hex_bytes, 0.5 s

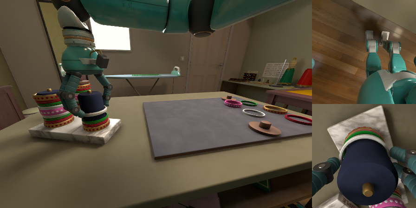R -177 106 274, -1 100 -1, -45 -2 -89, 62, tips 0 -40 146, 12 40 147, -12 40 147. L -274 -112 -8, 0 100 0, 83 0 56, 126, tips 0 75 145, 12 -74 147, -12 -74 147. Base. Head -34 20. Camera 192, 0 34 94, 100 0 0

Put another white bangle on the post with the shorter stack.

8007FE89F8008008006E28007A4801800848806800849801800800800800800800000800800800800800800800800800800800800800800
